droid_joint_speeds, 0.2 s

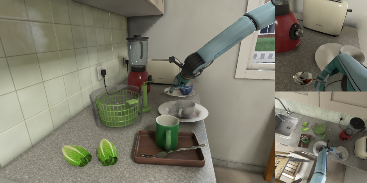R joints -28 58 49 98 66 -48 -32, 610 561 71, -2 45 -89, 100 4 -1, 0, tips 15 41 124, 17 53 125, 6 44 69, -10 41 61, -22 39 56. Torso joints 715. Camera -268 469 370, 90 30 -33, 31 -95 -3

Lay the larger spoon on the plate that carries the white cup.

[0.11, -0.16, 0.20, 0.17, 0.49, 0.01, -0.12, 1.00, 0.000, 0.000, 0.000, 0.000, 0.000, 0.000, 0.000, 0.000, 0.000, 0.000, 0.000, 0.000, 0.000, 0.000, 0.000, -0.001]
